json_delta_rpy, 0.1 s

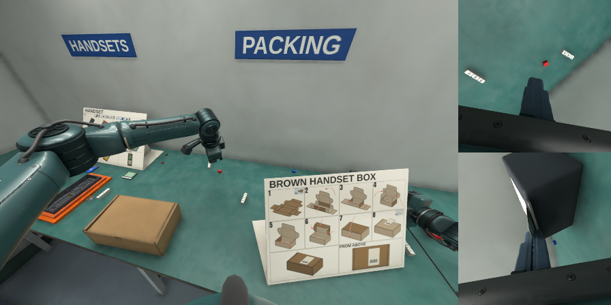R 535 -565 86, 95 21 -24, -27 10 -96, 0. L 601 78 181, 38 0 -92, 87 34 36, 0. Base. Camera 118 3 549, 82 2 -57, 3 -100 0

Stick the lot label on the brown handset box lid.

{"right": {"position": {"x": -2.1, "y": 0.6, "z": 1.9}}}
